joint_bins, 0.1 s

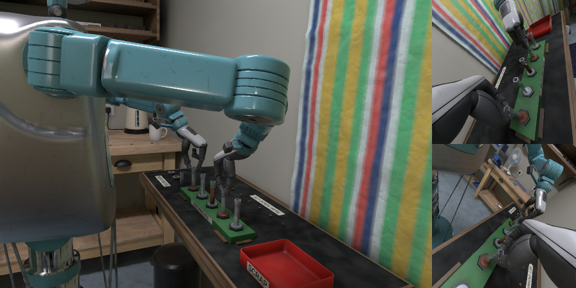R joints 89 34 -105 95 112 -45 -51, 432 -66 116, 1 -1 -100, -13 99 -1, 3, tips 15 34 124, 15 61 125, 7 44 63. L joints 65 56 -79 121 52 -53 30, 431 160 115, -1 0 -100, -76 65 1, 4, tips 15 -33 124, 16 -59 125, 6 -44 63. Torso joints 380. Base. Camera 37 -815 422, 43 88 -21, 90 -43 4

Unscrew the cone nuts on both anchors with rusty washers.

124 116 136 107 136 97 87 0 128 128 128 128 128 128 128 128 128 121 119 132 135 104 96 172 0 128 128 128 128 128 128 128 128 128 128 128 128 128
